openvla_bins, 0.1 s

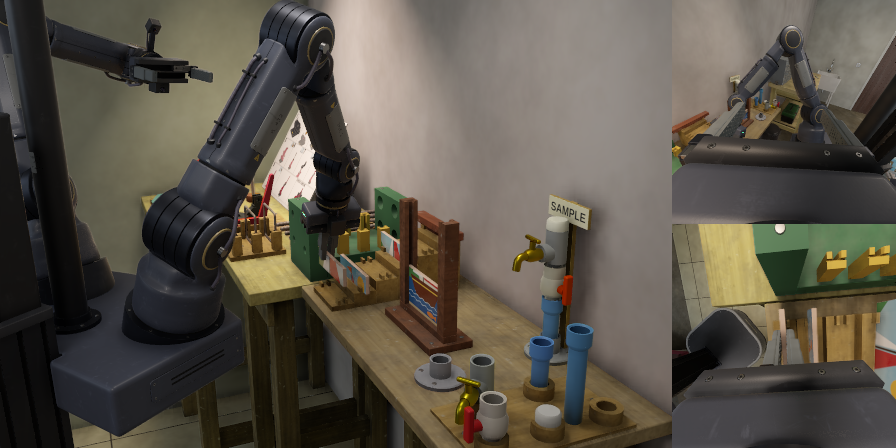R -19 59 1464, -9 80 59, 94 -13 32, 7. L -307 -292 1396, 63 28 -73, -77 12 -62, 110. Base. Camera 592, -3 -95 -30

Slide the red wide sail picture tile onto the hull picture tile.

127 111 123 128 128 128 15 128 128 128 128 128 128 255 128 128 128
